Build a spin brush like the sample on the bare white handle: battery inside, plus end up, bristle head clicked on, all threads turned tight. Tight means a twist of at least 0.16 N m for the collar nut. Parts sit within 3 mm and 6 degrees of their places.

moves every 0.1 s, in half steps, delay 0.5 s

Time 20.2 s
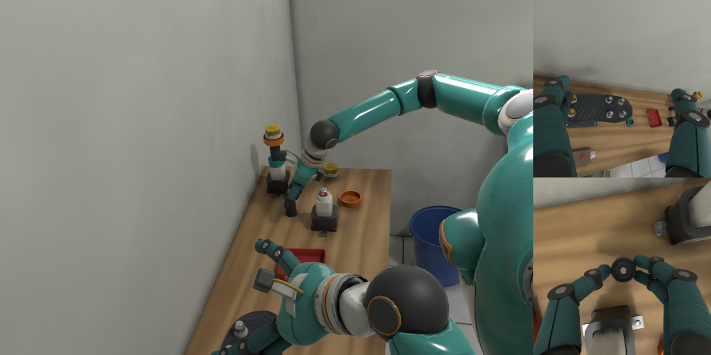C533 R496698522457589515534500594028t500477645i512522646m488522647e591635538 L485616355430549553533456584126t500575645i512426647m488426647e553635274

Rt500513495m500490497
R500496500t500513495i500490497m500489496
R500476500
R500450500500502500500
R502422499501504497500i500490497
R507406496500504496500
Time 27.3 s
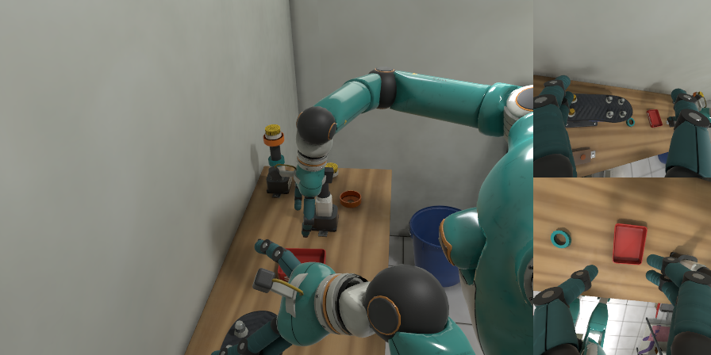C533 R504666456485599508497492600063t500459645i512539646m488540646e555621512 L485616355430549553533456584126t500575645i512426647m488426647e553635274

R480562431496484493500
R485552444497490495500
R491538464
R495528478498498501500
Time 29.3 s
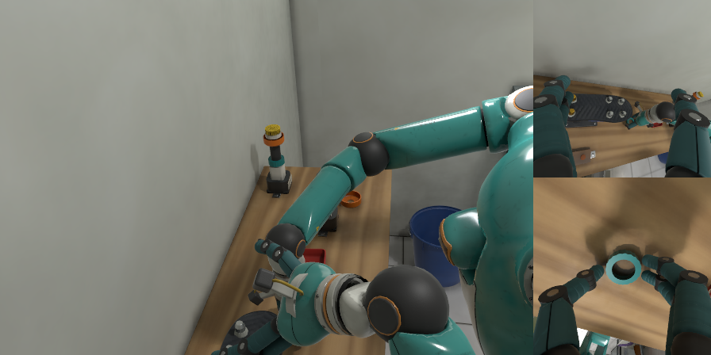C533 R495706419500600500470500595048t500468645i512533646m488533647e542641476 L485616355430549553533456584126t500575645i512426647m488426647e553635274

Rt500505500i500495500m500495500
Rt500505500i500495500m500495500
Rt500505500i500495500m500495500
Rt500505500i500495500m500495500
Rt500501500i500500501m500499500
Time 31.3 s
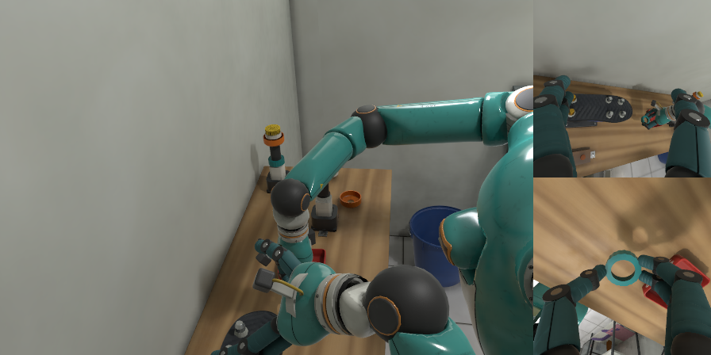C533 R499690436500600499446500584040t500472645i512528646m488529647e545633493 L485616355430549553533456584126t500575645i512426647m488426647e553635274

R523444592501462497500
R524446594501462497500
R524448594499462498500
R525452596499462498500
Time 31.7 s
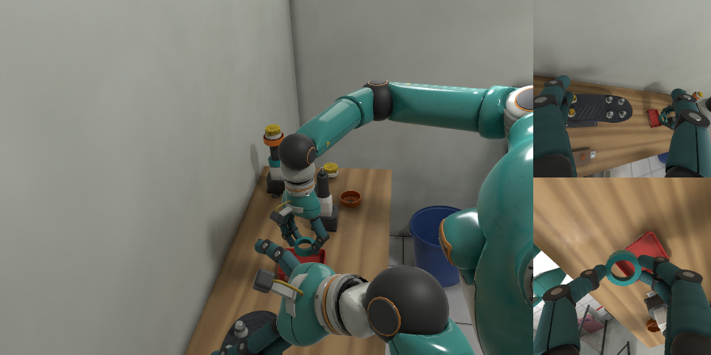C533 R505677455499600500425499566040t500472645i512528646m488529647e553625509 L485616355430549553533456584126t500575645i512426647m488426647e553635274

R526456597502462499500
R526464602502462499500
R526472600500464500500
R522490581500472500500
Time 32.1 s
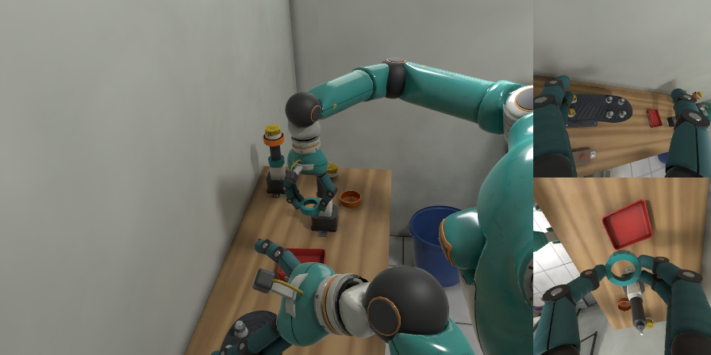C533 R510665475500600500409500542040t500472645i512528646m488529647e565618522 L485616355430549553533456584126t500575645i512426647m488426647e553635274

R518510561502482499500
R509524536502490499500
R503530519
R501528506
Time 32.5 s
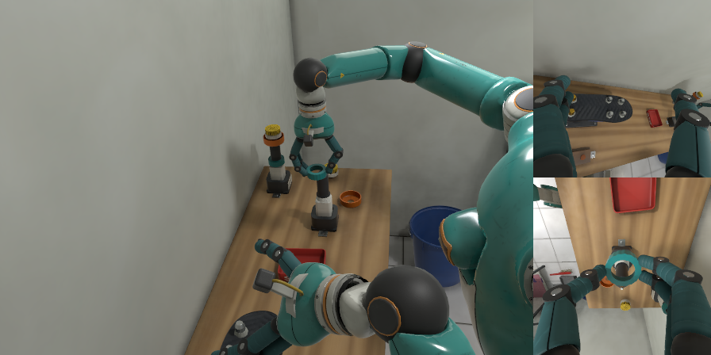C533 R516657497500600500401500515040t500472645i512528646m488529647e578614532 L485616355430549553533456584126t500575645i512426647m488426647e553635274

R500522500
R499514498
R499510498
hold
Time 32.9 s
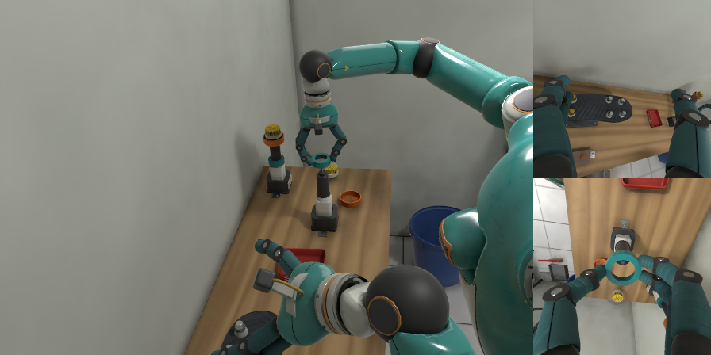C533 R519659508500600500400500503040t500472645i512528646m488529647e587614536 L485616355430549553533456584126t500575645i512426647m488426647e553635274

hold
hold
R502502499
R502506499
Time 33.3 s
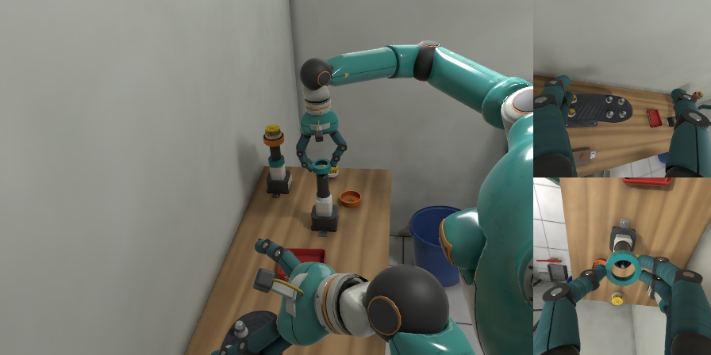C533 R519663508500600500400500503040t500472645i512528646m488529647e587616537 L485616355430549553533456584126t500575645i512426647m488426647e553635274

R502510499499500498500
R499512498
R499512498
R500512500
R501510502
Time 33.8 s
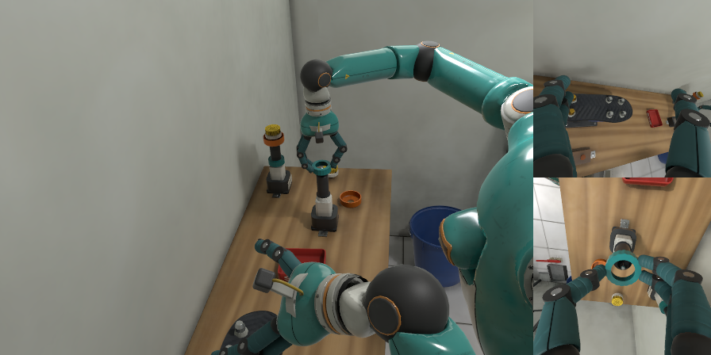C533 R519664508500600500400500503040t500472645i512528646m488529647e587616537 L485616355430549553533456584126t500575645i512426647m488426647e553635274

R500510500
R500510500
R500512500
R500512500500498500500
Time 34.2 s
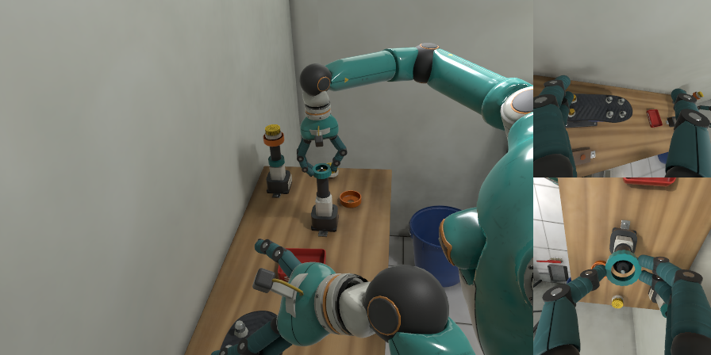C533 R519666508501600500400501503040t500472645i512528646m488529647e587617537 L485616355430549553533456584126t500575645i512426647m488426647e553635274

R500512500500496500500
R500512500500494500500
R500510500500494500500
R500512500500494500500
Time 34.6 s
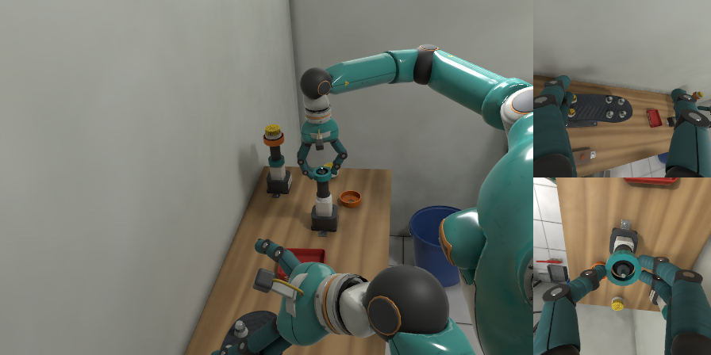C533 R519669508501600500400501503040t500472645i512528646m488529647e587618537 L485616355430549553533456584126t500575645i512426647m488426647e553635274

R500512500500494500500
R500510500500494500500
R500510500500494500500
R500512500500494500500
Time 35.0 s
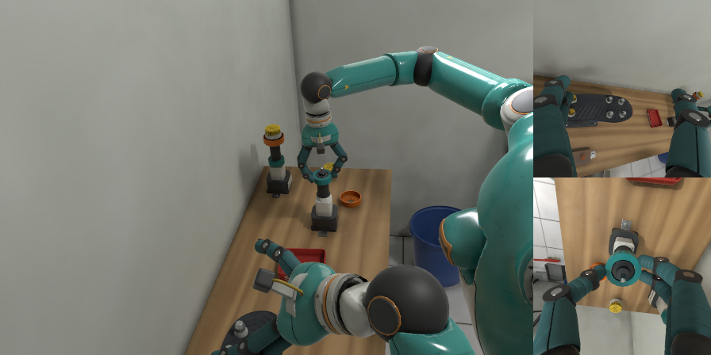C533 R519671508501600500400501500039t500472645i512528646m488529646e587619537 L485616355430549553533456584126t500575645i512426647m488426647e553635274

R500512500500494500500
R500512500500494500500
R500512500500494500500
R500510500500494500500
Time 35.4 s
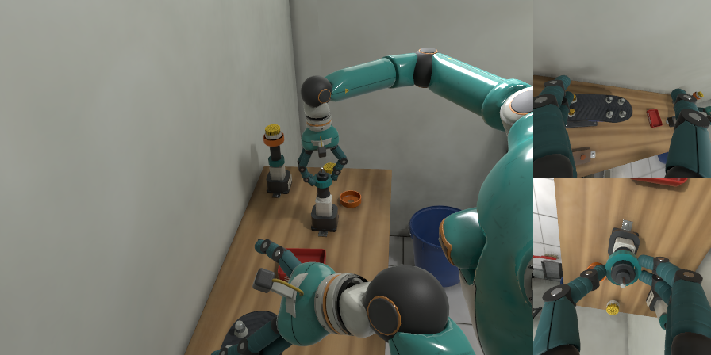C533 R519673508501600500400501495040t500472645i512528646m488529647e587620537 L485616355430549553533456584126t500575645i512426647m488426647e553635274

R500510500500494500500
R500512500500494500500
R500512500500494500500
R500512500498494501500
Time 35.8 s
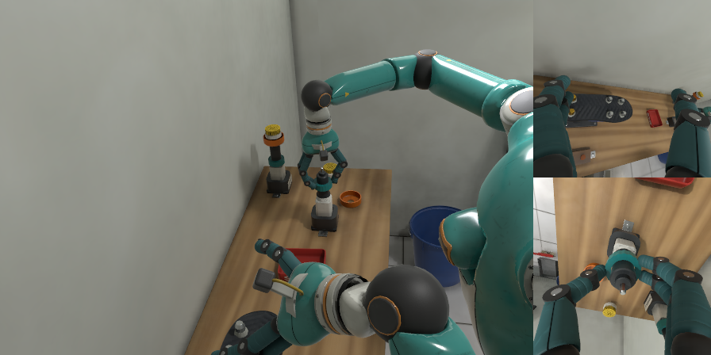C533 R519676508501600500400501491040t500472645i512528646m488529647e587621537 L485616355430549553533456584126t500575645i512426647m488426647e553635274

R502510499500494500500
R502510499500494500500
R500510500500494500500
R498512501500494500500
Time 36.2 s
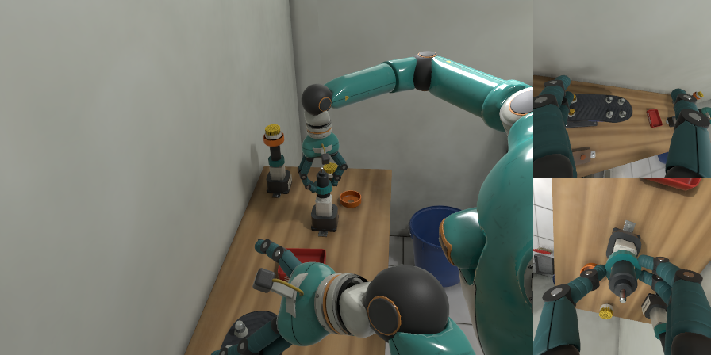C533 R519679508501600500401501486040t500472645i512528646m488529647e587622537 L485616355430549553533456584126t500575645i512426647m488426647e553635274

R498512501
R500512500
R500510500
R502510499
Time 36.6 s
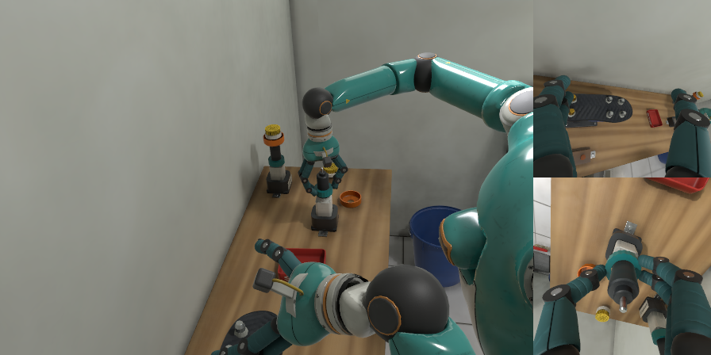C533 R519681508501600500402501482040t500472645i512528646m488529647e588623537 L485616355430549553533456584126t500575645i512426647m488426647e553635274

R502514499
R500500500
hold
hold
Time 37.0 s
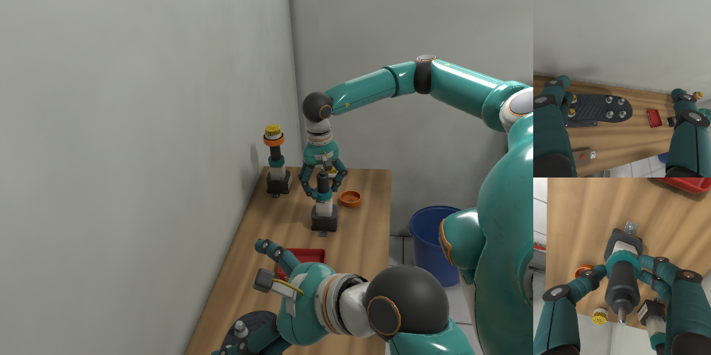C533 R519683508501600500402500480040t500472645i512528646m488529646e588625537 L485616355430549553533456584126t500575645i512426647m488426647e553635274

hold
hold
hold
R500502500500502500500
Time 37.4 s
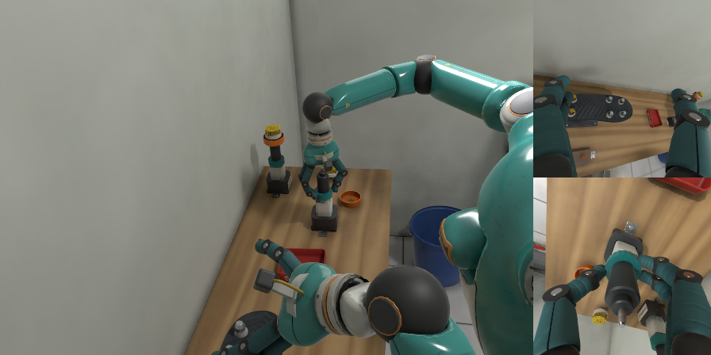C533 R519683508501600500402501480039t500471645i512528646m488529646e588625537 L485616355430549553533456584126t500575645i512426647m488426647e553635274

R500502500500528500500
R502502499501564502500
R502502499501586502500
R500502500500592500500
R500502500500592500500
R500502500501592502500
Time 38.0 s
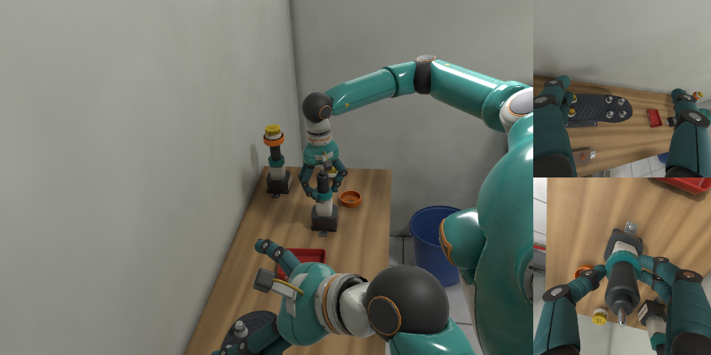C533 R519683508501600500402501480039t500471645i512528646m488528646e587625537 L485616355430549553533456584126t500575645i512426647m488426647e553635274

R500502500501594502500
R501502502500594500500
R501502502500594500500
R500502500501594502500
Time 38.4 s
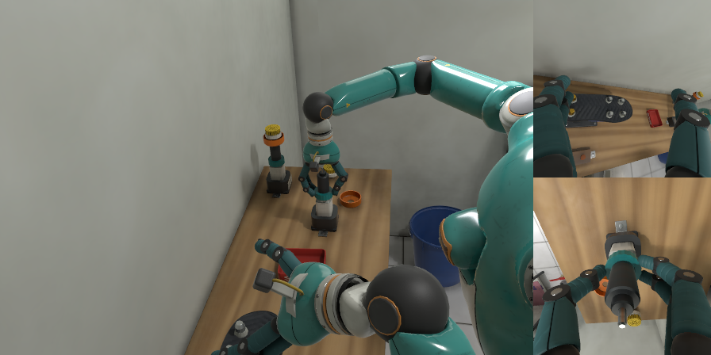C533 R519683508500600500406501535039t500472645i512528646m488529647e588625537 L485616355430549553533456584126t500575645i512426647m488426647e553635274

R502504499503592501500
R503504501500592500500
R501502502500592500500
R501502502500592500500
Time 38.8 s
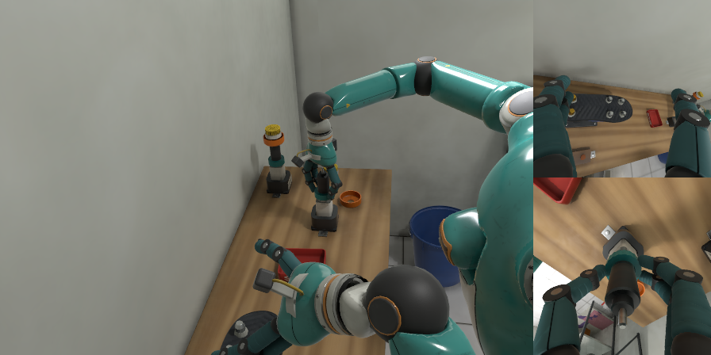C533 R519683508500600499449501586039t500472645i512528646m488529647e588626537 L485616355430549553533456584126t500575645i512426647m488426647e553635274

R502504499502592499500
R502504499502594499500
R502502499500592500500
R502502499500592500500
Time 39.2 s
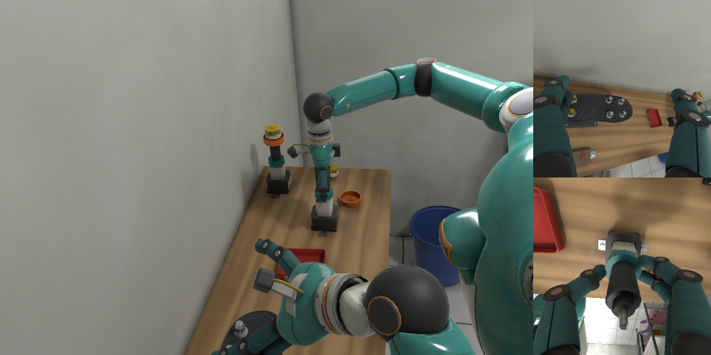C533 R519683508499600500515501599040t500472645i512528646m488529647e588627537 L485616355430549553533456584126t500575645i512426647m488426647e553635274

R502502499500592500500
R502502499502592499500
R502502499502592499500
R502502499500592500500
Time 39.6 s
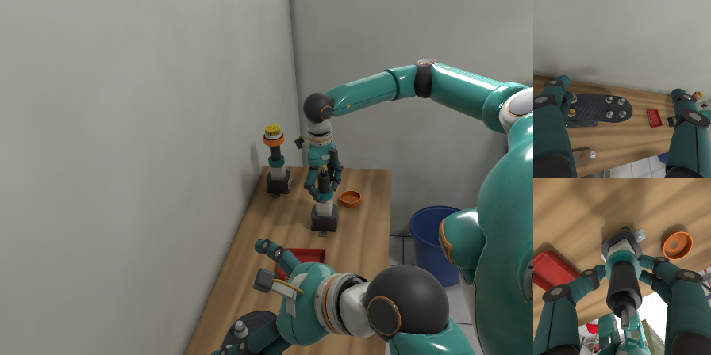C533 R519684508499600500574500567040t500471645i512528646m488529647e588627537 L485616355430549553533456584126t500575645i512426647m488426647e553635274

R502502499500592500500
R502502499500592500500
R501504497500594500500
R501502497499592498500
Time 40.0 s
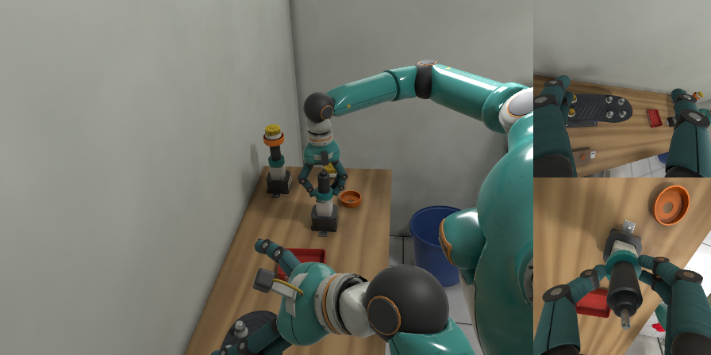C533 R519683508499600500600501506040t500471645i512528646m488528647e588628537 L485616355430549553533456584126t500575645i512426647m488426647e553635274

R501502497499592498500
R501502497500592500500
R501502497500592500500
R501500497498592501500
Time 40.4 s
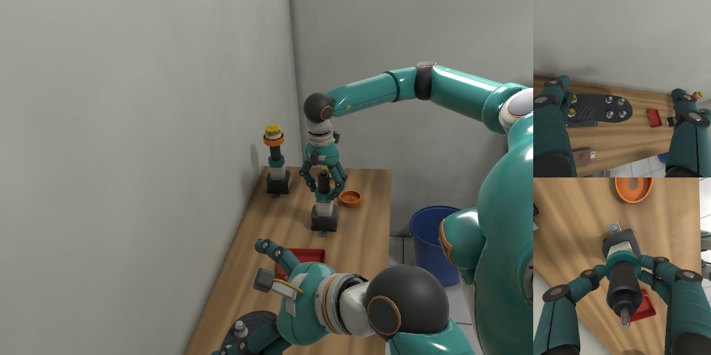C533 R519684508499600501581501441040t500471645i512528646m488528647e588629537 L485616355430549553533456584126t500575645i512426647m488426647e553635274

R499500498498592501500
R499502498500592500500
R499502498500592500500
R499502498501582502500
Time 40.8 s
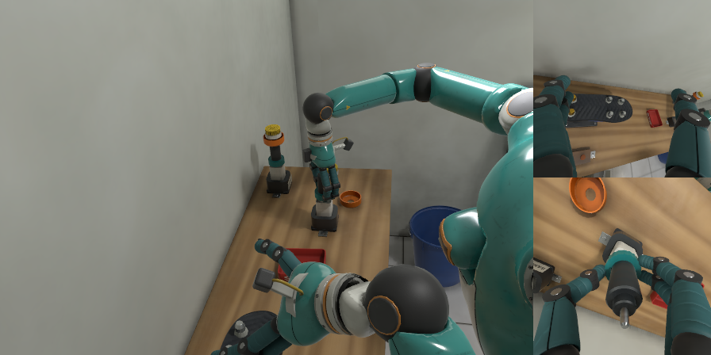C533 R519684508500600501526501403040t500471645i512528646m488528647e588630537 L485616355430549553533456584126t500575645i512426647m488426647e553635274

R499502498501550502500
R499500498498518501500
hold
R500502500500500500500
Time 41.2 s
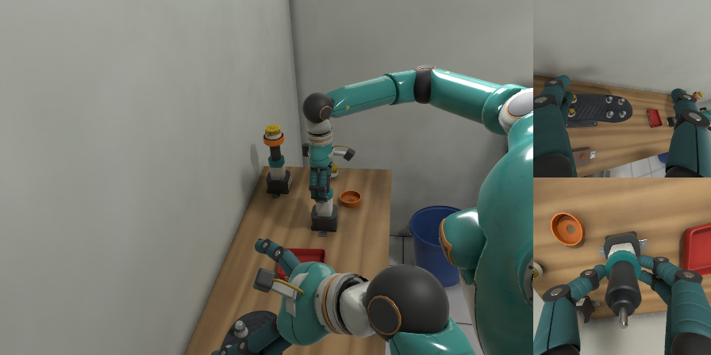C533 R519684508501600500459501409040t500471645i512528646m488528647e588631536 L485616355430549553533456584126t500575645i512426647m488426647e553635274

hold
Rt500511497i500492498m500491498
R499500498500496500500t500503500i500498500m500497500
R499500498500492500500t500499500i500501500m500501500
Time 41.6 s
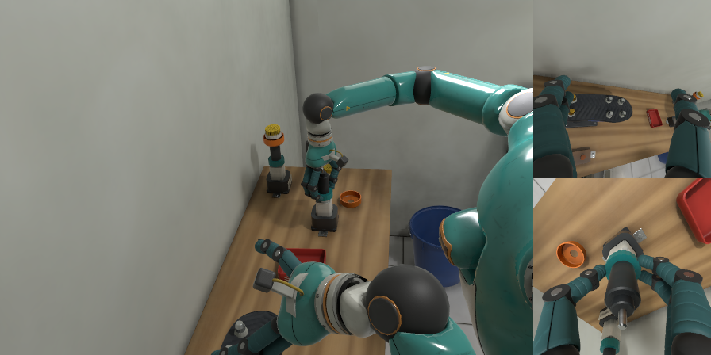C533 R519684508500600500427500432040t500471645i512527646m488528647e588632536 L485616355430549553533456584126t500575645i512426647m488426647e553635274

R500502500500488500500t500498500i500502500m500502500
R500502500498474501500t500497500i500504500m500504500
R500500500498440501500t500496500i500505500m500505500
R500500500500410500500t500495500i500505500
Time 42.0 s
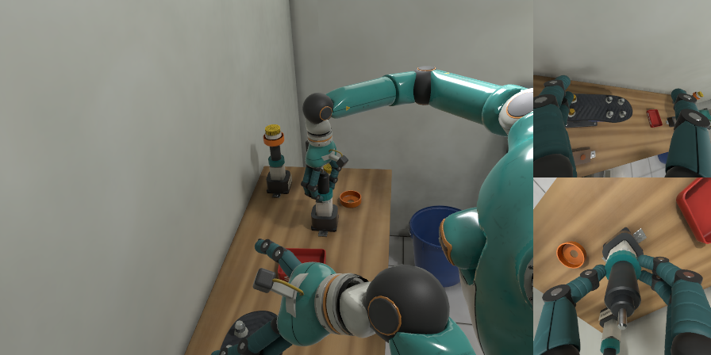C533 R519684508500600500427501432040t500471645i512528646m488528647e588632536 L485616355430549553533456584126t500575645i512426647m488426647e553635274

R500500500500396500500
R500500500499392498500t500498500
R501498502499390498500
R500500500500390500500
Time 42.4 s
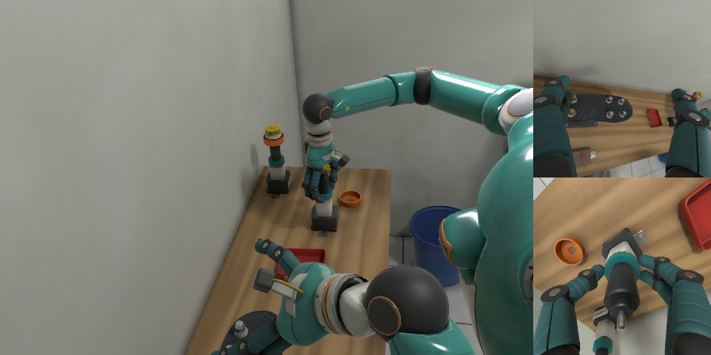C533 R519684508500600500435500424045t500468646i512530646m488531647e588632536 L485616355430549553533456584126t500575645i512426647m488426647e553635274

R500500500500392500500
R500500500500392500500
R501500502500392500500
R500502500499392498500
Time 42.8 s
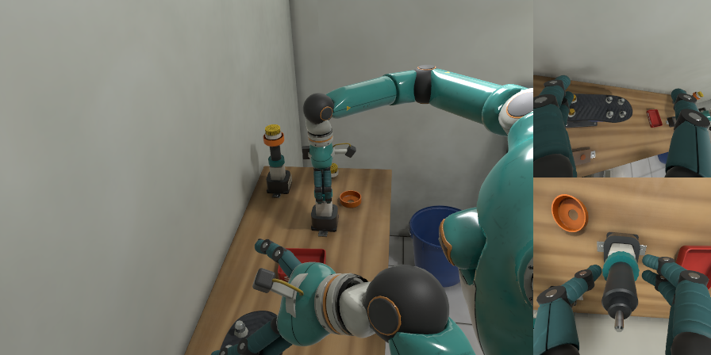C533 R519684508500600500502500400053t500464646i512534646m488534647e588631537 L485616355430549553533456584126t500575645i512426647m488426647e553635274

R500500500499390498500
R500500500500392500500
R500500500500390500500
R500500500500390500500
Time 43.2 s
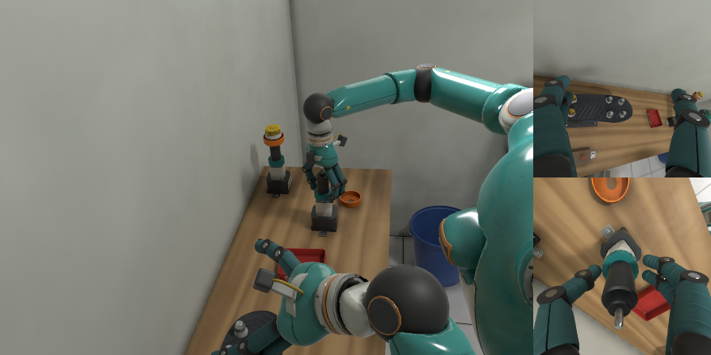C533 R519684508500600500574500433054t500464646i512534646m488534647e588630537 L485616355430549553533456584126t500575645i512426647m488426647e553635274

R500500500500390500500
R500500500500392500500
R500500500499392498500
R500500500499390498500
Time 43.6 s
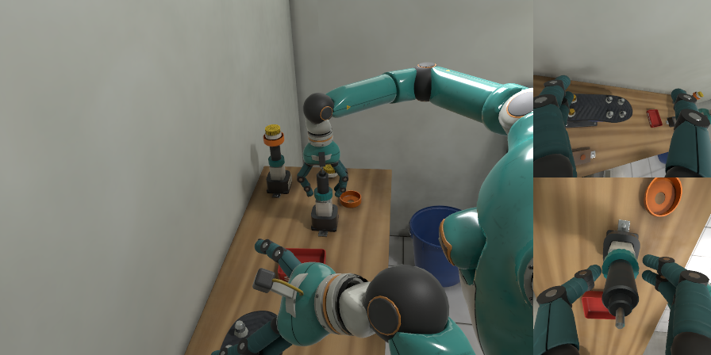C533 R519684508500600500600500506054t500464646i512534646m488534647e588629537 L485616355430549553533456584126t500575645i512426647m488426647e553635274

R500500500499390498500
R500500500500392500500
R500500500500392500500
R500500500499390498500
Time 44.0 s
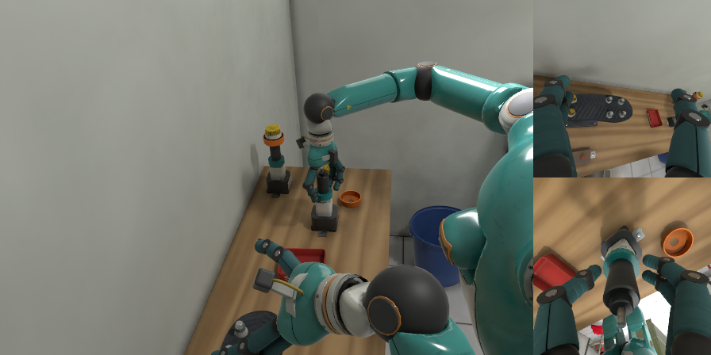C533 R519684508499600500565500576054t500464646i512534646m488534647e588629537 L485616355430549553533456584126t500575645i512426647m488426647e553635274

R500500500499390498500
R500500500497390499500
R500500500498392501500
R500500500500392500500
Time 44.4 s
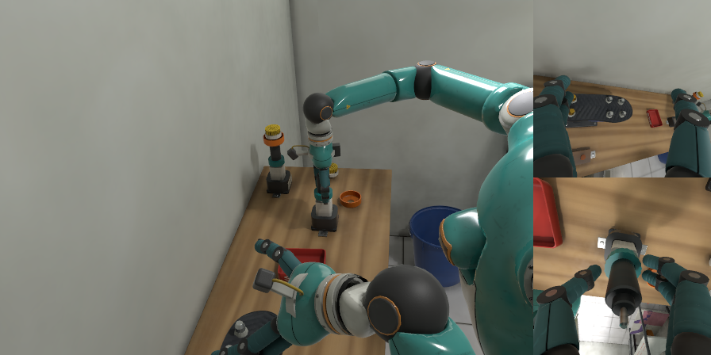C533 R519684508500600500489500599054t500464646i512534646m488534647e588628537 L485616355430549553533456584126t500575645i512426647m488426647e553635274

R500502500502390499500
R500500500499400498500
R500500500499440498500
hold
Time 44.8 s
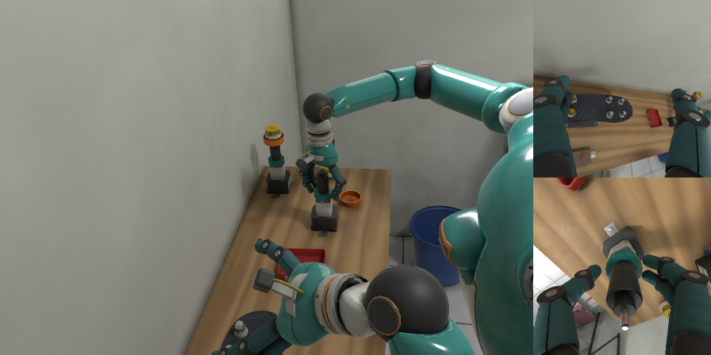C533 R519684508500600500421501561054t500464646i512534646m488534647e588628537 L485616355430549553533456584126t500575645i512426647m488426647e553635274

hold
R500500500500500500500t500501500i500499500m500499500
Rt500505500i500495500m500495500
hold
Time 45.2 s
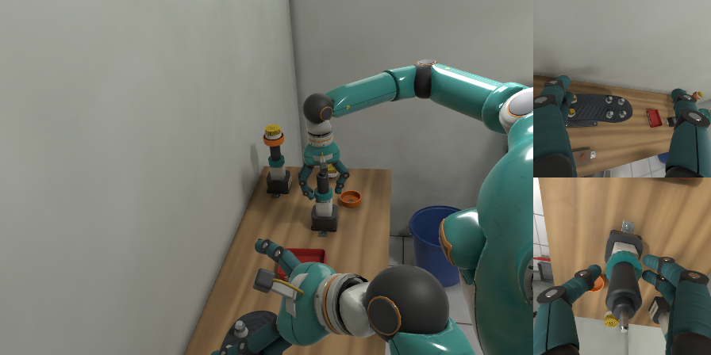C533 R519684508500600500401500488054t500464646i512534646m488534647e588628537 L485616355430549553533456584126t500575645i512426647m488426647e553635274

Rt500505500m500495500
Rt500505500i500495500m500499500
Rt500505500
R500500500t500501500i500500501m500499500
Rt500507498i500495499m500493498
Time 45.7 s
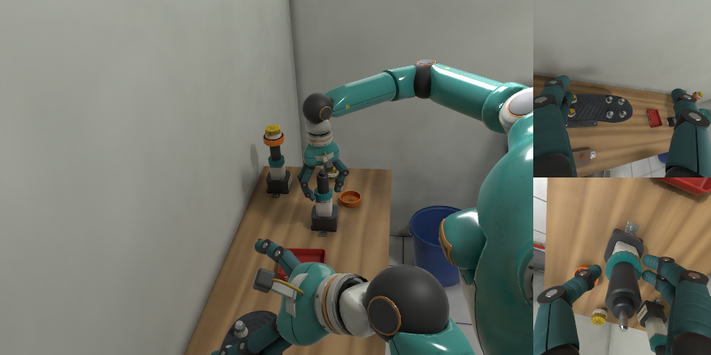C533 R519684508501600500402501479051t500465646i512533646m488533647e588628537 L485616355430549553533456584126t500575645i512426647m488426647e553635274

Rt500512496i500490497m500488497
Rt500516495i500486496m500485496
Rm500486497
R500498500500528500500t500516495m500486497e501492502
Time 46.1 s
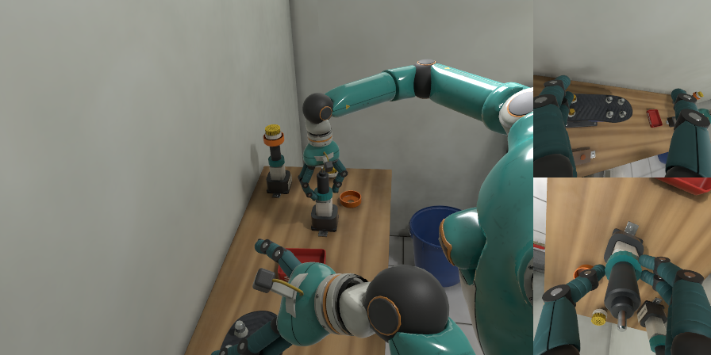C533 R519684508501600500402501479043t500470646i512529647m488531647e588628537 L485616355430549553533456584126t500575645i512426647m488426647e553635274

R500500500501572502500
R500500500501602502500
R501500502501610502500
R501500502500610500500
R500500500500610500500
R500500500500612500500
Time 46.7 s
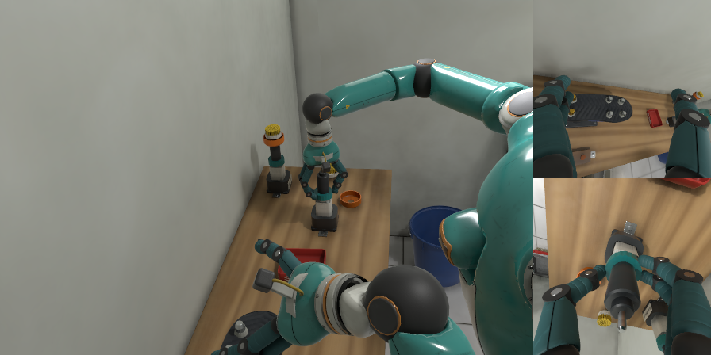C533 R519684508501600500400501494040t500472645i512528646m488529646e588627537 L485616355430549553533456584126t500575645i512426647m488426647e553635274

R500500500501612502500
R501500502501612502500
R503500501500610500500
R502500499500610500500
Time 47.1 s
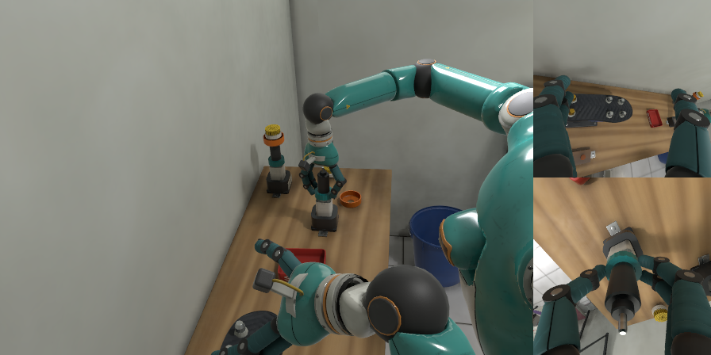C533 R519684508500600500426501567040t500472645i512528646m488529646e588627537 L485616355430549553533456584126t500575645i512426647m488426647e553635274

R500500500502612499500
R500500500502612499500e499496498
R500500500501610502500
R502500499501610502500
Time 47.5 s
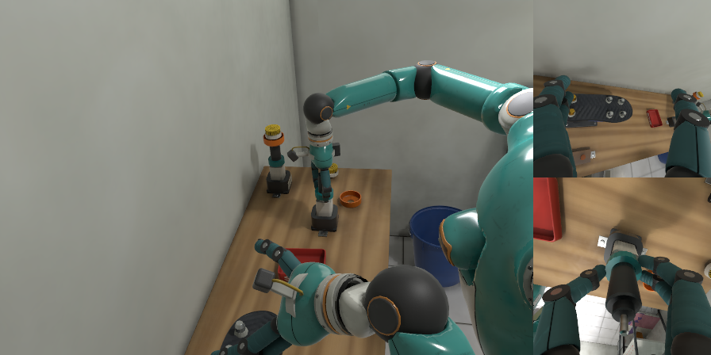C533 R519684508500600499499501600040t500472645i512528646m488529646e588628537 L485616355430549553533456584126t500575645i512426647m488426647e553635274

R502500499500612500500
R502500499502612499500
R502500499502610499500
R501500497500610500500
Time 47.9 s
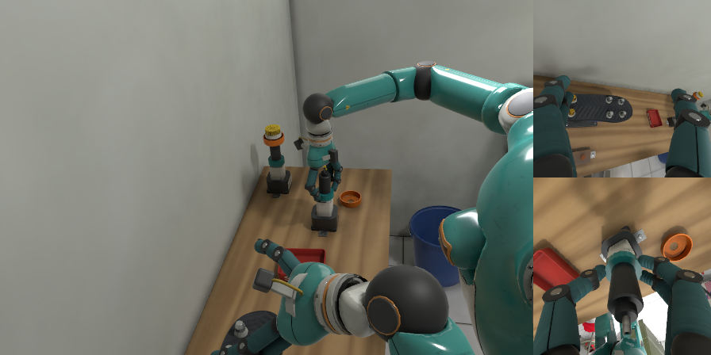C533 R519684508500600500573500569040t500472645i512528646m488529647e588629537 L485616355430549553533456584126t500575645i512426647m488426647e553635274

R501500497500612500500
R501500497500612500500
R502500499500612500500
R502500499499610498500
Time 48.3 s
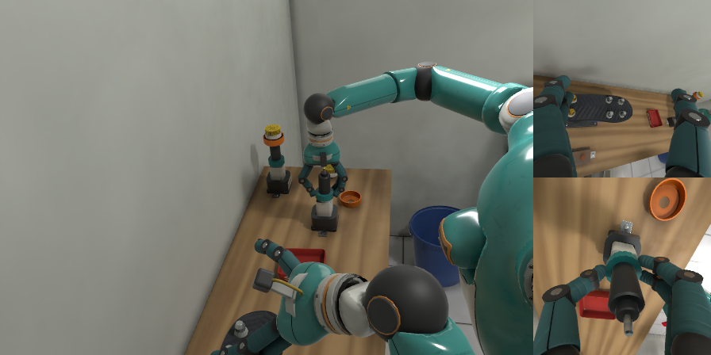C533 R519684508499600500600501494040t500472645i512528646m488529647e588629537 L485616355430549553533456584126t500575645i512426647m488426647e553635274

R499500498500612500500
R499500498500612500500e497498499
R499500498498610501500
R500500500498610501500
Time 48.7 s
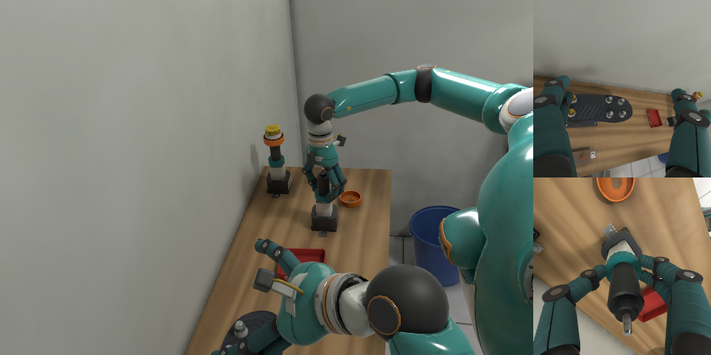C533 R519684508499600501563501423040t500472645i512528646m488529647e588630537 L485616355430549553533456584126t500575645i512426647m488426647e553635274

R500500500500610500500
R499500498500584500500
R499500498500538500500
hold
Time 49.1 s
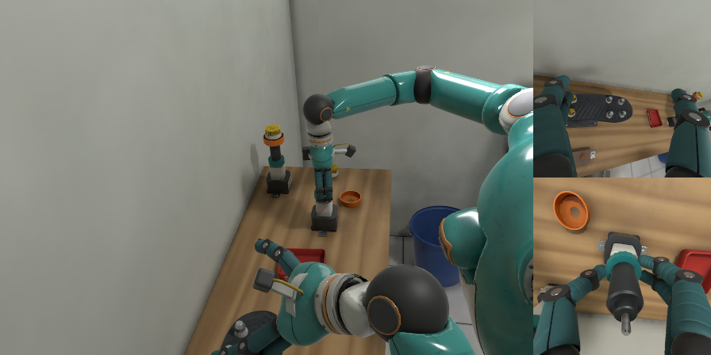C533 R519684508500600501486501401040t500472645i512528646m488529647e588631536 L485616355430549553533456584126t500575645i512426647m488426647e553635274

R500500500500500500500
Rt500515496
R500500500500498500500t500507499i500494499m500493499
R500500500500496500500t500499500i500501500m500501500
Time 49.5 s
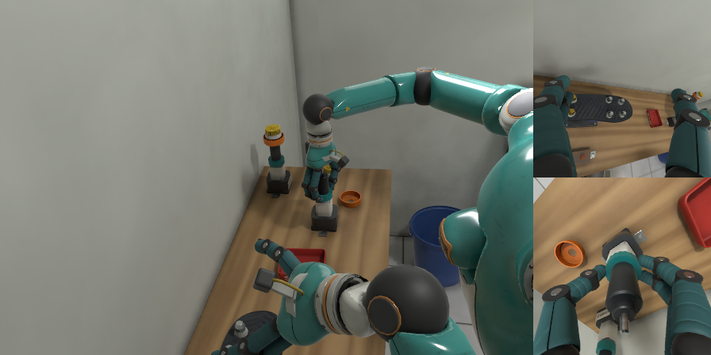C533 R519684508500600500428500431040t500472645i512528646m488529646e588632536 L485616355430549553533456584126t500575645i512426647m488426647e553635274

R500500500500490500500t500499500i500502500m500502500
R500500500500484500500t500498500i500503500m500503500
R500500500500458500500t500497500i500504500m500504500
R500500500500422500500t500495500i500504500m500504500
R500500500500400500500i500504500
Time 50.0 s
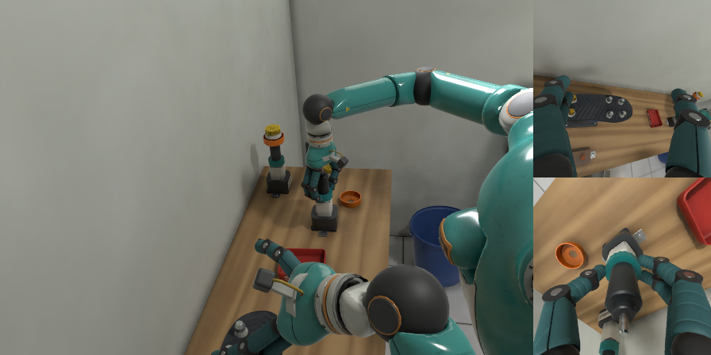C533 R519684508501600500428500431041t500471645i512528646m488529647e588632536 L485616355430549553533456584126t500575645i512426647m488426647e553635274

R500498500499392498500
R500498500499392498500
R498500501500392500500
R500502500500392500500
